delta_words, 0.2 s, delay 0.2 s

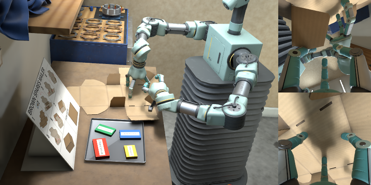R 50 917 1532, -6 100 7, 64 9 -76, 100, tips 0 -58 147, 48 30 147, -52 29 147. L 136 820 1440, -16 18 97, -98 10 -18, 49, tips 0 34 147, 25 -21 146, -28 -16 147. Base. Camera 1787, 4 52 85, 100 -8 0

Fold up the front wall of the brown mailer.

R right 1 down 12 tipaway 1 tipleft 1 open 7t500500500i504505501m497505500 L left 52 down 10 near 12 tipaway 6 ccw 2 tipright 13 open 1t500500500i506509501m500500500 B500500500
